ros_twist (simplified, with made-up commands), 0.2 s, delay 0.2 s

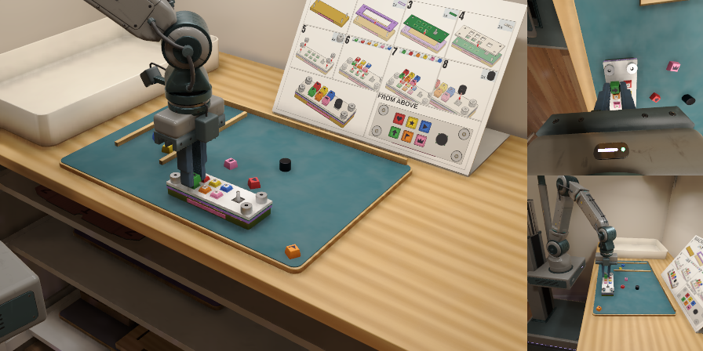R 419 -191 836, -1 0 -100, 99 17 -1, 17. Camera -167 -991 1428, 58 63 -52, 73 -68 0

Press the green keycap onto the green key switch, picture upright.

twist: {linear: {x: 0.000, y: 0.000, z: -0.018}, angular: {x: 0.00, y: 0.00, z: 0.00}}
gripper: {position: 0.010}
